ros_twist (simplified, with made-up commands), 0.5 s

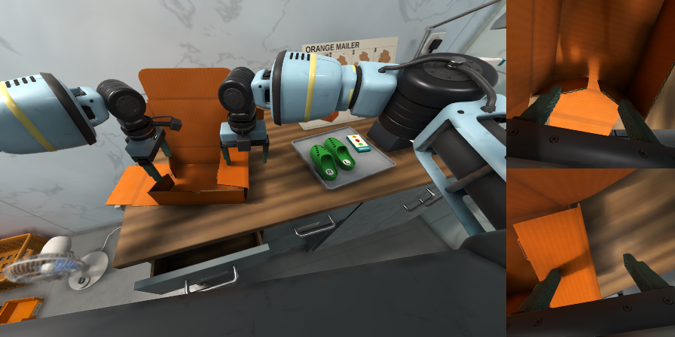R 521 -39 113, 0 -4 -100, -10 -99 4, 98. L 554 216 92, 0 -1 -100, -99 11 0, 89. Base. Head -8 50. Camera 176 -11 482, 64 -9 -77, -14 -99 0

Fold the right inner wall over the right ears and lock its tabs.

right_twist: {linear: {x: 0.004, y: 0.019, z: -0.023}, angular: {x: 0.04, y: 0.00, z: 0.01}}
right_gripper: {position: 0.098}
left_twist: {linear: {x: -0.001, y: 0.003, z: -0.001}, angular: {x: 0.00, y: -0.01, z: -0.01}}
left_gripper: {position: 0.086}
cmd_vel: {linear: {x: 0.000, y: 0.000}, angular: {z: 0.000}}
head: {pan: 0.00, tilt: 0.00}
